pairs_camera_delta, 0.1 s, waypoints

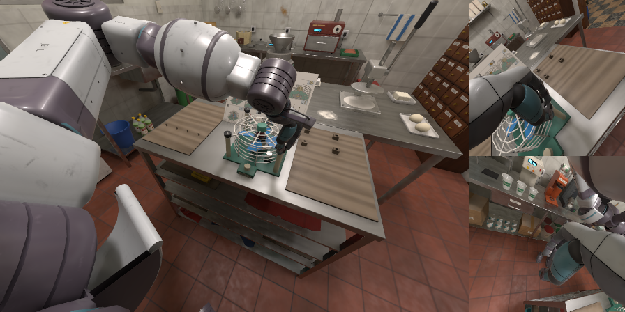R 638 195 103, 0 71 71, -76 45 -46, 36, tips 21 30 153, 30 86 155, 6 86 155. L 168 -32 530, -2 70 71, -70 50 -51, 19, tips 22 -38 153, 30 -77 154, 5 -77 154. Base. Head 45 45. Camera 496, 0 -71 -70

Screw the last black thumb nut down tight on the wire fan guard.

R: position x=+0 y=-1 z=+0 rotation rx=-0.3 ry=+0.2 rz=+0.6 grip=+1 thumb thumb_x=-1 thumb_y=+0 thumb_z=+0 index index_x=+0 index_y=+0 index_z=+0 middle middle_x=+0 middle_y=+0 middle_z=+0 | L: position x=-3 y=+0 z=-1 rotation rx=-1.1 ry=+25.1 rz=+24.0 grip=-14 thumb thumb_x=+1 thumb_y=-16 thumb_z=-5 index index_x=-1 index_y=+10 index_z=-3 middle middle_x=+1 middle_y=+7 middle_z=-2 | base forward=+0 left=+0 turn_left=+0.0 | head pan=-0.1 tilt=+0.0
